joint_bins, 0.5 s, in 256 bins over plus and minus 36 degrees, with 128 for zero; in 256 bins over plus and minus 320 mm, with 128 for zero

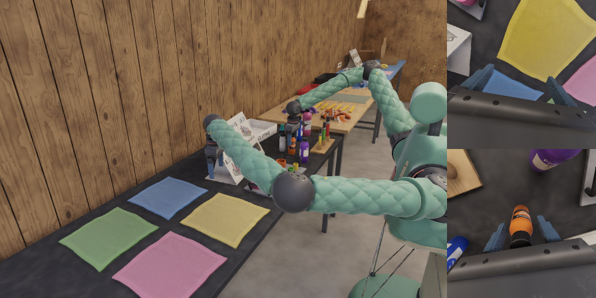R joints -21 123 14 118 114 -67 51, 633 -465 83, 0 0 -100, 31 95 0, 64. L joints 106 35 -93 82 102 -97 48, 888 175 183, 0 0 -100, 0 100 0, 110. Torso joints 453. Base. Camera 464 1257 774, 31 -87 -39, -95 -32 -5

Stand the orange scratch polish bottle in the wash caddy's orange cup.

125 128 127 129 126 131 130 143 128 128 128 128 128 128 128 255 128 128 128 128
